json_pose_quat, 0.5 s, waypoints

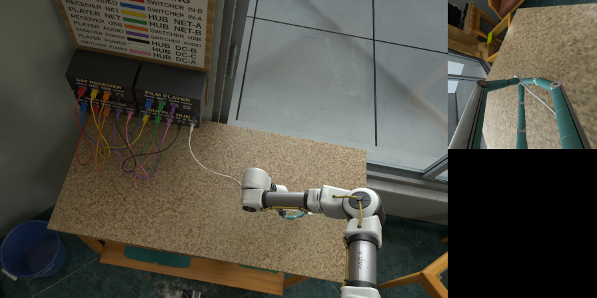R 507 -210 58, -6 -74 -67, 5 67 -74, 6, tips 0 -14 200, 7 1 199, -7 1 199. Base. Camera 43 148 1419, 45 -2 -89, 12 -99 8
{"arm": {"position": [0.507, -0.210, 0.058], "rotation": [0.015, -0.035, -0.913, 0.406], "gripper": 0.006, "thumb": [0.000, -0.014, 0.200], "index": [0.007, 0.001, 0.199], "middle": [-0.007, 0.001, 0.199]}, "base": [0.000, 0.000, 0.000]}

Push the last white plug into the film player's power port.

{"arm": {"position": [0.508, -0.195, 0.072], "rotation": [0.007, -0.011, -0.919, 0.395], "gripper": 0.004, "index": [-0.006, 0.000, 0.195], "middle": [0.005, -0.001, 0.195]}}
